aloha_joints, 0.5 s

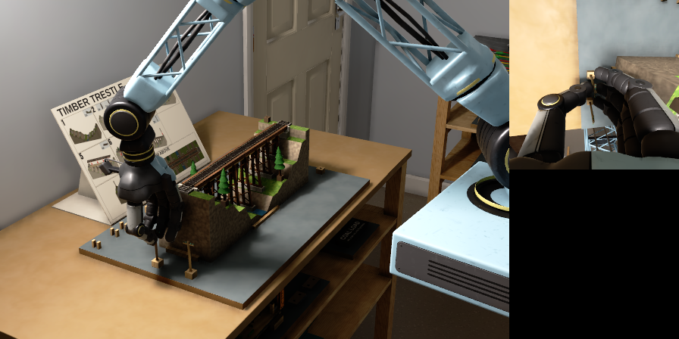R joints -33 43 -9 98 -3 42 112, 682 271 97, 1 -15 -99, 12 -98 15, 2, tips 0 -13 175, 30 9 177, 0 12 178, -30 9 177. Torso joints 582. Base. Camera -278 1166 834, 56 -72 -42, -79 -61 -1
[-0.582, 0.745, -0.155, 1.719, -0.058, 0.740, 1.954, 0.01, 0.000, -0.013, 0.175, 0.030, 0.009, 0.177, 0.000, 0.012, 0.178, -0.030, 0.009, 0.177, 0.582, 0.000, 0.000, 0.000]

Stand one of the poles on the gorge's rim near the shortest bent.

[-0.580, 0.641, -0.169, 1.703, -0.058, 0.857, 1.926, 0.00, 0.000, -0.008, 0.175, 0.030, 0.008, 0.177, 0.000, 0.008, 0.177, -0.030, 0.008, 0.177, 0.582, 0.000, 0.000, 0.000]
